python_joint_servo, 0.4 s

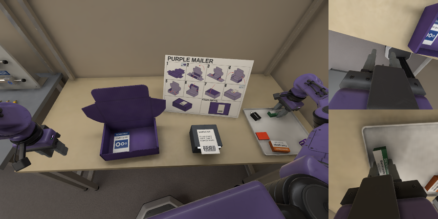R joints 90 71 51 34 -32 -82 76, 397 -752 18, 0 0 -100, -99 10 0, 29. L joints 159 8 -7 123 2 -41 0, 417 303 143, 1 -1 -100, -14 -99 0, 40. Torso joints 734. Base. Head -16 52. Camera 122 -21 643, 59 -17 -79, -27 -96 0
right.servo_j([1.564, 1.246, 0.890, 0.592, -0.567, -1.428, 1.318])
right.gripper.move(0.029)
left.servo_j([2.783, 0.144, -0.123, 2.155, 0.037, -0.708, -0.007])
left.gripper.move(0.040)
torso.move(0.734)
base.move(0.000, 0.000, 0.000)
head.move(-0.278, 0.908)

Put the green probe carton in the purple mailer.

right.servo_j([1.757, 1.328, 0.865, 0.726, -0.698, -1.503, 1.418])
right.gripper.move(0.000)
left.servo_j([2.784, 0.145, -0.124, 2.157, 0.036, -0.707, -0.008])
head.move(-0.275, 0.906)
